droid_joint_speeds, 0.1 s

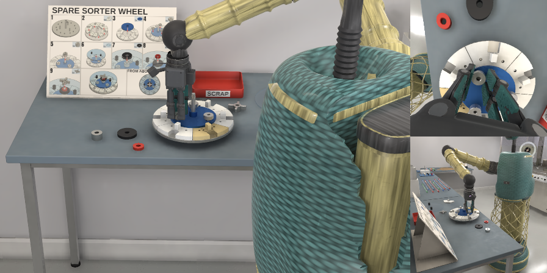R joints 115 33 56 103 -73 -67 -160, 739 -107 77, 0 0 -100, 66 -75 0, 27. Torso joints 618. Base. Camera -723 931 958, 69 -54 -47, -61 -79 2

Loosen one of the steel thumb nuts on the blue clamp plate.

[0.00, -0.01, 0.00, -0.01, 0.00, 0.00, 0.00, 0.63, 0.000, 0.000, 0.000, 0.00]
